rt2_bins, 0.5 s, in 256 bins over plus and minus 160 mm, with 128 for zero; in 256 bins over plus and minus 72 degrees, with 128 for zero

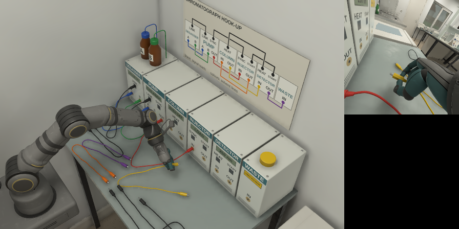R 547 -193 60, 34 -23 -91, -52 -86 2, 2, tips 15 29 90, 15 49 91, 6 38 53. Base. Camera 21 -898 1163, 44 59 -68, 79 -61 -1

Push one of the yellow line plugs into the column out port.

0 164 183 123 130 124 158 255 128 129 128 128 127 127 128 128 128 128 128 128
